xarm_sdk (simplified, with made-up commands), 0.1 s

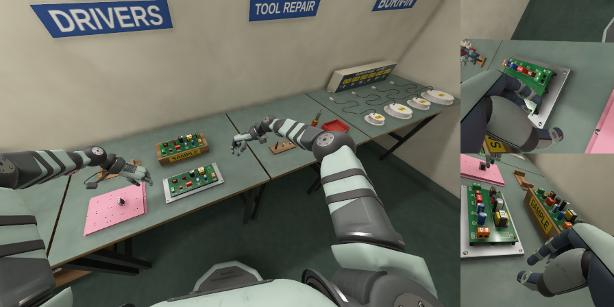R 599 -106 107, -32 30 -90, 48 87 12, 4, tips 13 27 104, 13 51 106, 6 37 62, -9 34 55. L 503 295 86, 2 0 -100, 11 99 0, 24, tips 13 -14 104, 13 -65 105, 5 -37 62, -8 -34 55. Base. Camera 133 -10 651, 65 -10 -76, -14 -99 0
right.set_servo_cartesian([599.0, -106.1, 107.2, 172.5, -25.0, 154.0])
right.set_gripper_position(44)
right.move_thumb(13.2, 27.4, 104.4)
right.move_index(13.3, 51.5, 105.6)
right.move_middle(5.6, 36.9, 61.9)
right.move_ring(-8.7, 33.7, 54.9)
left.set_servo_cartesian([502.7, 295.3, 85.7, -179.9, 1.1, 173.8])
left.set_gripper_position(257)
left.move_thumb(12.6, -13.9, 104.5)
left.move_index(12.5, -65.0, 104.9)
left.move_middle(5.1, -36.8, 61.9)
left.move_ring(-8.2, -33.7, 55.5)
base.move(0.0, 0.0, 0.0)

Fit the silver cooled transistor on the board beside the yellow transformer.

right.set_servo_cartesian([598.8, -106.4, 107.3, 172.5, -25.0, 154.1])
right.set_gripper_position(45)
right.move_thumb(13.3, 27.2, 104.5)
right.move_index(13.2, 51.6, 105.6)
right.move_middle(5.6, 36.3, 61.6)
right.move_ring(-8.7, 33.7, 55.0)
left.set_servo_cartesian([490.5, 333.5, 84.7, -180.3, 0.5, 149.8])
left.set_gripper_position(260)
left.move_thumb(12.5, -14.1, 104.5)
left.move_middle(5.1, -36.6, 61.6)
left.move_ring(-8.2, -33.8, 55.1)
base.move(0.1, 0.0, 0.0)
